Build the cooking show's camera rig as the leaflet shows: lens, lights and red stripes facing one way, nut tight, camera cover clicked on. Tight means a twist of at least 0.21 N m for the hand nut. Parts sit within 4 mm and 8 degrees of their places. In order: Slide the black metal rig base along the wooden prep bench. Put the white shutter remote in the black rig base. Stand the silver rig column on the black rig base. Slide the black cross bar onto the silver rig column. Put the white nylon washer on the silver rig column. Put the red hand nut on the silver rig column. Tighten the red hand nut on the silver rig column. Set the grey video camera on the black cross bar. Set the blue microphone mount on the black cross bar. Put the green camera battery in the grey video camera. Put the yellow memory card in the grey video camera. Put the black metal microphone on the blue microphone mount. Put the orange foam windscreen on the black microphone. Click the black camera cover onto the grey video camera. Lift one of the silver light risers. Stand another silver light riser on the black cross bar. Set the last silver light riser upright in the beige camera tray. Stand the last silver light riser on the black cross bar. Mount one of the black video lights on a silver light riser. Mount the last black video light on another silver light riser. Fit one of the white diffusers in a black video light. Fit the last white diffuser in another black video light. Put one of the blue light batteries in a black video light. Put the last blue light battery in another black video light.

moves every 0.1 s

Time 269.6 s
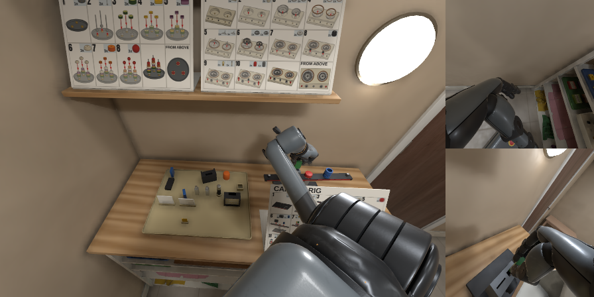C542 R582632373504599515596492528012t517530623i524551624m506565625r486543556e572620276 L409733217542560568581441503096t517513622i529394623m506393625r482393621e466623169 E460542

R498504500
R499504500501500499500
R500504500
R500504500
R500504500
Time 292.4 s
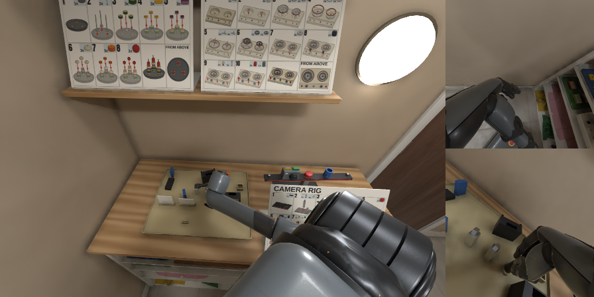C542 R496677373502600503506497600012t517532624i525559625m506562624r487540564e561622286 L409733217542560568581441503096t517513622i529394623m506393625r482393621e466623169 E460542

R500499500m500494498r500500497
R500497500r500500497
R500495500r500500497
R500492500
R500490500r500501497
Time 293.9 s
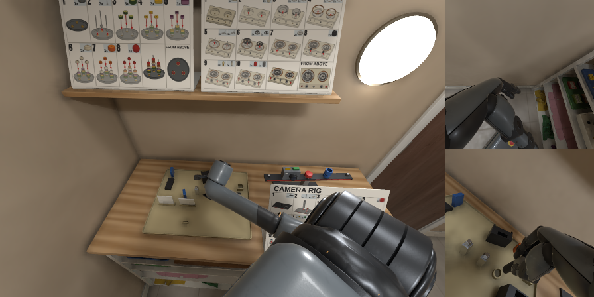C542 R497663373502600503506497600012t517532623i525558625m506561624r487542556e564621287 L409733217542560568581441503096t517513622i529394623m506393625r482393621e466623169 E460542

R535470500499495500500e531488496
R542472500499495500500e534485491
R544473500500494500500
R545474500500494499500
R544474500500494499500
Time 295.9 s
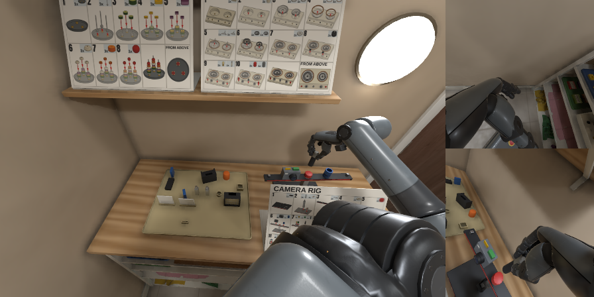C542 R596620372504600503461498592012t517532623i525558625m506561624r487542556e606588261 L409734217542560568581441502096t517513622i529394623m506393625r482393621e466623169 E460542

R547506500500494499500
R540506500500495499500
R531507500500496499500
R520506500
R511505500500499499500
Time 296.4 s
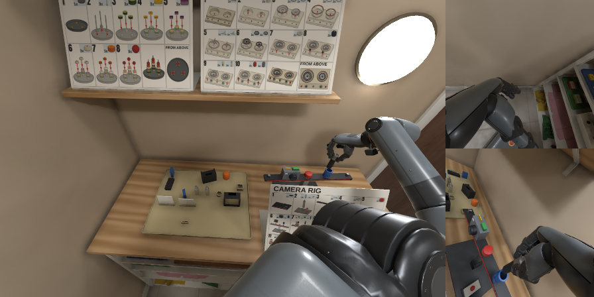C542 R618624372505600504453499588012t517532623i525558625m506561624r487542556e606587265 L409733217542560568581441503096t517513622i529394623m506393625r482393621e465623169 E460542

R505503500
R502501500
R501500500500500500500
hold
hold
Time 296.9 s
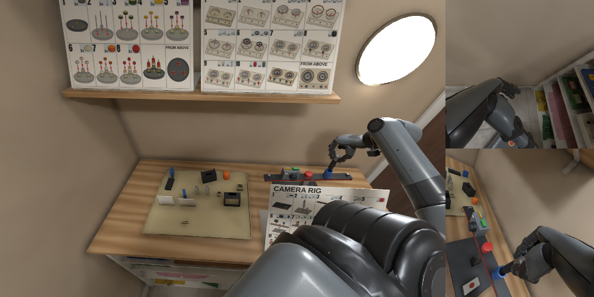C542 R620625372505600504452499588012t517532623i525558625m506561624r487542556e607587266 L409734217542560568581441503096t517513622i529394623m506393625r482393621e466623169 E460542

hold
hold
R500501499500499501500
R501503498498499502500
R502505499
R501505500
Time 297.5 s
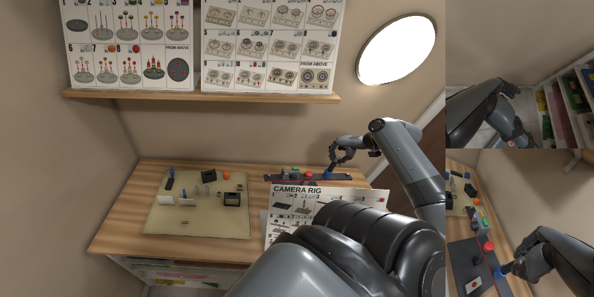C542 R620627372503600502451500587012t517532623i525558625m506561624r487542556e607587266 L409733217542560568581441503096t517513622i529394623m506393625r482393621e465623169 E460542

R500505500499500500500
R499504500
R499503500
R500503500
R500504500
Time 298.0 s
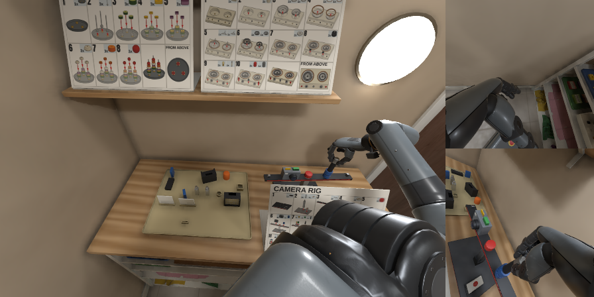C542 R620629372503600501451500587012t517532623i525558625m506561624r487542556e606587267 L409734217542560568581441503096t517513622i529394623m506393625r482393621e466623169 E460542

R500505500
R500505500
R500505500
R500505499
R500505499
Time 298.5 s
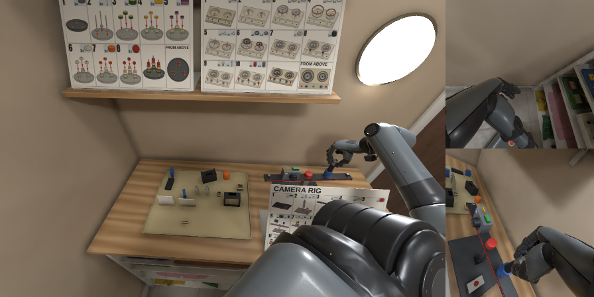C542 R620632371503600501451500587012t517532623i525558625m506561624r487542556e606588267 L409734217542560568581441503096t517513622i529394623m506393625r482393621e466623169 E460542

R500504500
R501504500
R500504500
hold
hold
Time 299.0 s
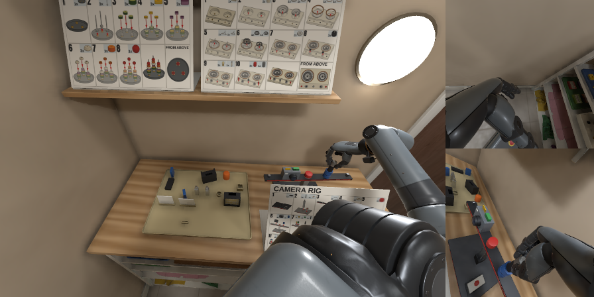C542 R620634372503600501451500587012t517532623i525558625m506561624r487542556e605589267 L409734217542560568581441503096t517513622i529394623m506393625r482393621e466623169 E460542

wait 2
Rt500505499i500497499m500497499
Rt500499500i500499500m500499500
Ri500501500m500501500
Rt500499500i500502500m500502500
Rt500499500i500503500m500503500
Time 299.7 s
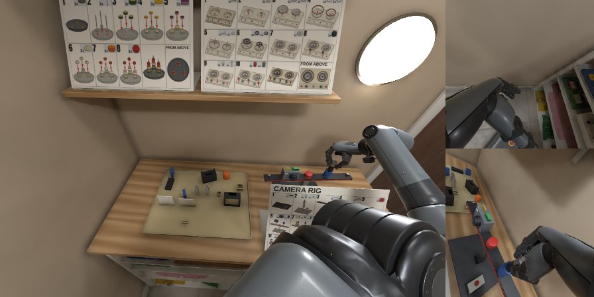C542 R620634372503600501451500587015t517530624i525560625m506563625r487542556e605589267 L409734217542560568581441503096t517513622i529394623m506393625r482393621e466623169 E460542

Rt500498500i500503500m500503500
Rt500492500i501511500m500508500r500499504
Rr500498506
Rt500495500r500499508
hold
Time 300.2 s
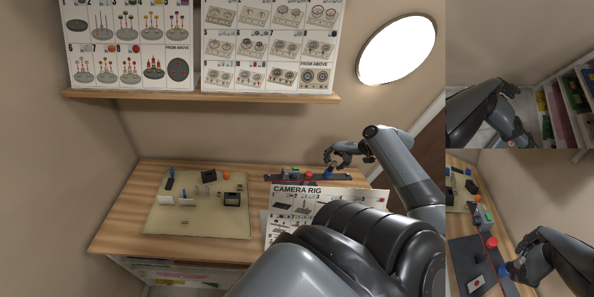C542 R620634372503600501451500587032t517522624i526571625m506571625r487540563e605589267 L409734217542560568581441503096t517513622i529394623m506393625r482393621e466623169 E460542

Rr500500504
hold
R500495500
R500488500r500500501
R499478499
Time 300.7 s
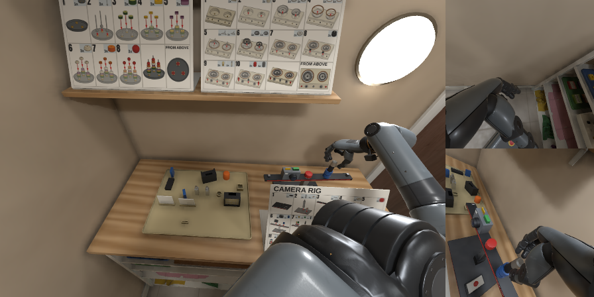C542 R620630371503600501451500587033t517522624i526571625m506571625r487540566e606588267 L409733217542560568581441503096t517513622i529394623m506393625r482393621e466623169 E460542

R496470498500501500500
R484474494500505500500e504493487
R467489487500511500500e500500474
R455503483500514501500t500495500i500505500m500505500
R451510483500515501500t500490500i501510500m500511500
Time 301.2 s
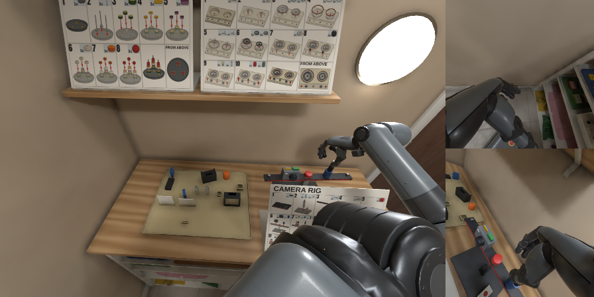C542 R605624366503600501467500594037t517520624i526574625m506574625r487540567e606587257 L409733217542560568581441503096t517513622i529394623m506393625r482393621e466623169 E460542

R450513484500516501500t500490500i501510500
R450515487500517501500
R450516490500517501500
R449515493500517501500
R449515497500517501500
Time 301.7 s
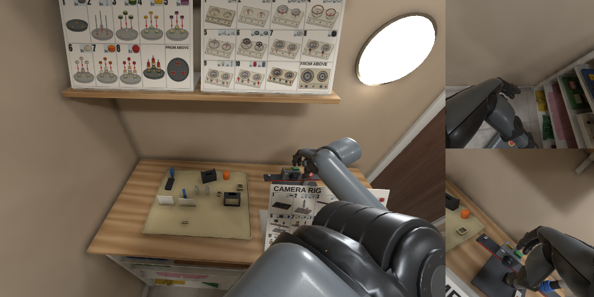C542 R577632360502600500498500600054t517512624i527582625m506582625r487540567e598598249 L409733217542560568581441503096t517513622i529394623m506393625r482393621e466623169 E460542

R449515502500517501500
R451517507500517501500
R453520512499517501500
R455522516499516500500
R456523520500515500500
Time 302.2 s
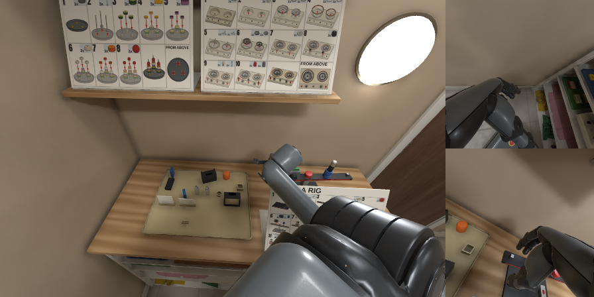C542 R553641365501600499527500596054t517512624i527582625m506582625r487540567e584614262 L409733217542560568581441503096t517513622i529394623m506393625r482393621e466623169 E460542

R458524522501515500500
R460526524500514500500
R462526526500513501500
R463526528500513501500e463510534
R464527529500513500500e463506535
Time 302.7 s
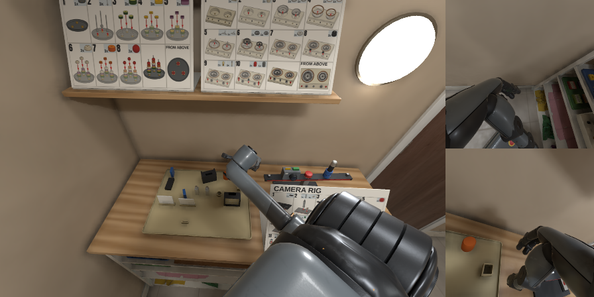C542 R530657381500600499554500584054t517512624i527582625m506582625r487540567e564623281 L409733217542560568581441503096t517513622i529394623m506393625r482393621e466623169 E460542

R465526530501513500500
R465525530501512500500
R466524530501511501500
R469522527501510501500
R475518522500509500500
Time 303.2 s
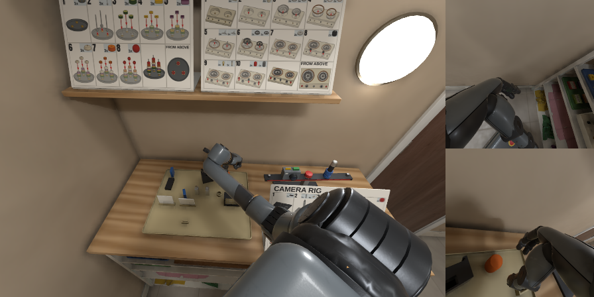C542 R512669397500600500571500570054t517512624i527582625m506582625r487540567e542621299 L409733217542560568581441503096t517513622i529394623m506393625r482393621e466623169 E460542

R483513517500507500500
R489508510501504501500
R494504505
R497502502
R499501501500501500500
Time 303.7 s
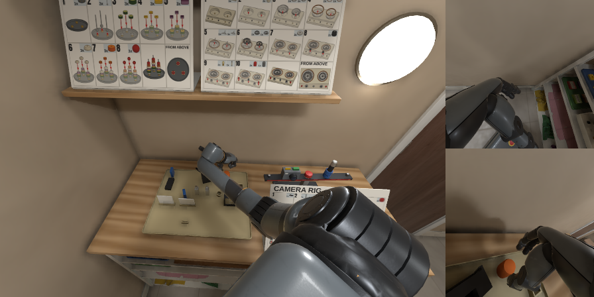C542 R507673401500600500575500566054t517512624i527582625m506582625r487540567e533618305 L409733217542560568581441503096t517513622i529394623m506393625r482393621e466623169 E460542

hold
R500501501500500500500
R500500500
hold
hold
hold
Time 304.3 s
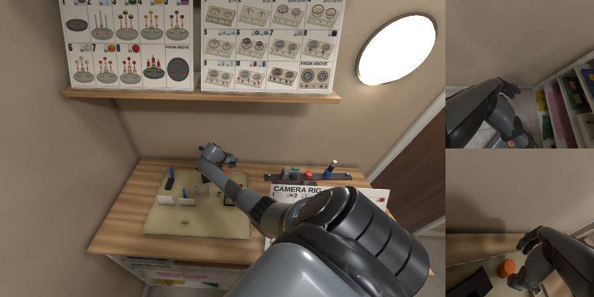C542 R507673401500600500575500566054t517512624i527582625m506582625r487540567e533618306 L409733217542560568581441503096t517513622i529394623m506393625r482393621e466623169 E460542

hold
R499506500
R499511500
R498517501500500499500
R498521501
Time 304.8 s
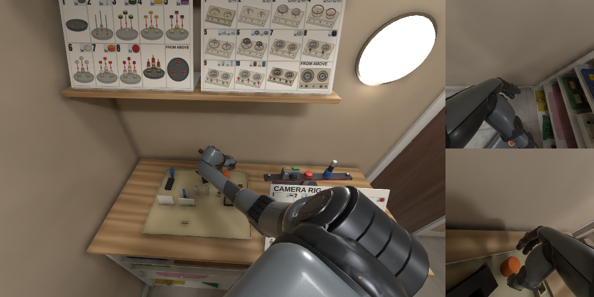C542 R506679402501600500575499566054t517512624i527582625m506582625r487540567e531617306 L409733217542560568581441503096t517513622i529394623m506393625r482393621e466623169 E460542

R499518501
R500513500
R500507499
hold
R500500500
Rt500505500i500497500m500497500
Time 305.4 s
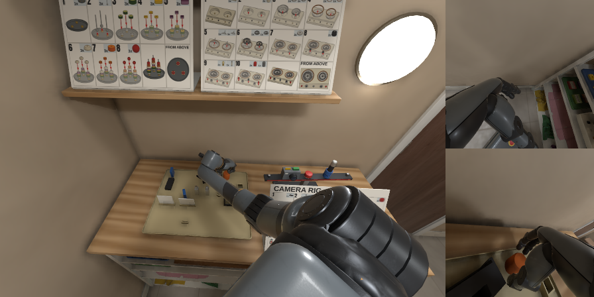C542 R506684401501600500575499566054t517512624i527582625m506582625r487540567e529617307 L409733217542560568581441503096t517513622i529394623m506393625r482393621e466623169 E460542

Rt500507500i499492500m500491500
Ri499490500m500490500
Rt500505500i500495500m500495500
Rt500504500i500496500m500496500
Rt500504500m500498500
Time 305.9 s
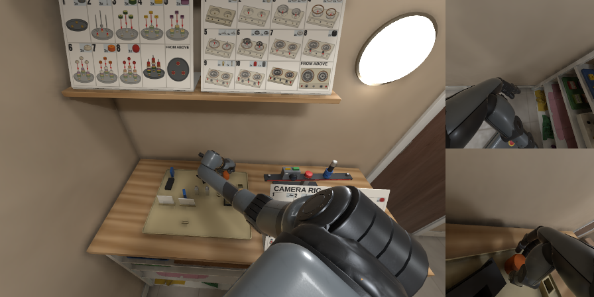C542 R506684402501600500575499566037t517520624i526573625m506573625r487540567e529617307 L409733217542560568581441503096t517513622i529394623m506393625r482393621e466623169 E460542

Rt500502499i500497499m500497499r500500499
Rt500502499i500497499m500497499r500500498
Rt500502499i500497499m500497499r500500497
Rt500503500i500498500r500500497
Rm500498500
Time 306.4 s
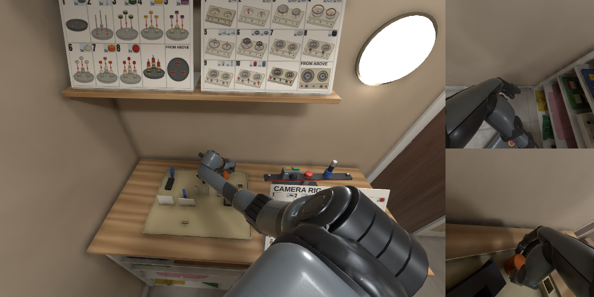C542 R506684402501600500575499566033t517521623i526569624m506571624r487540564e529617307 L409733217542560568581441503096t517513622i529394623m506393625r482393621e466623169 E460542

hold
Rr500501499
hold
Rt500501500
R500498500r500500501
R500496500m500499500
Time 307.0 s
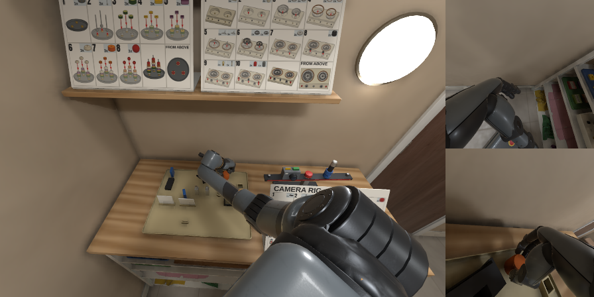C542 R506683402501600500575499566032t517521624i526569624m506570625r487541562e530617307 L409733217542560568581441503096t517513622i529394623m506393625r482393621e466623169 E460542

R500495500t500501500r500499502
R500493500
R500493500
R500494500t500501500r500500501
hold
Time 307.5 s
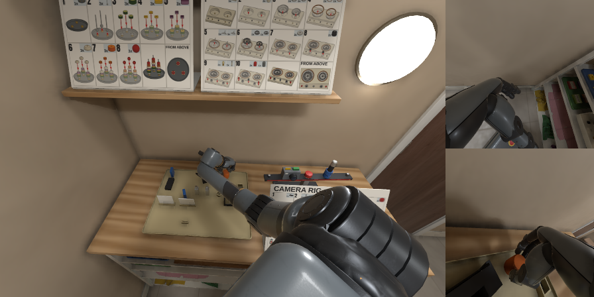C542 R506680402501600500575499566033t517521624i526569624m506570625r487540564e530617306 L409733217542560568581441503096t517513622i529394623m506393625r482393621e466623169 E460542

R500499500
hold
hold
R501492499
R504482497499499500500
R511475493499498500500e519506493
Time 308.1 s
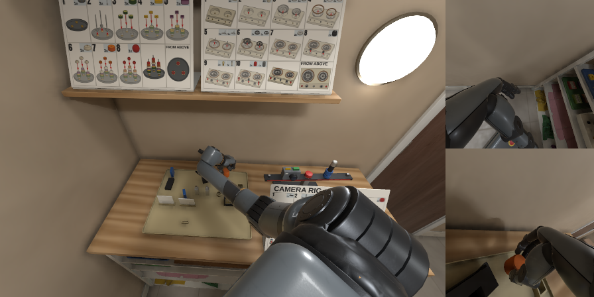C542 R507676401501600500575499566033t517521624i526569624m506570625r487540565e532618305 L409733217542560568581441503096t517513622i529394623m506393625r482393621e466623169 E460542

R519471488500497500500e526508488
R528469482500496500500
R534468478500495500500
R537467476500495499500
R537467477499495499500
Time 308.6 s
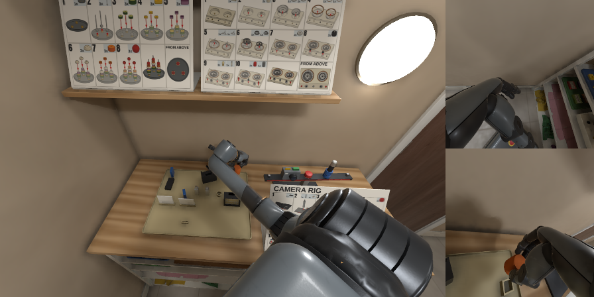C542 R522659391501600501569499572032t517521624i526569624m506570625r487540565e549623294 L409733217542560568581441503096t517513622i529394623m506393625r482393621e466623169 E460542

R538467478499495499500
R538466479499495499500e533498480
R539466479500494499500e533496481
R540467480500494500500e530495481
R541468482499494500500
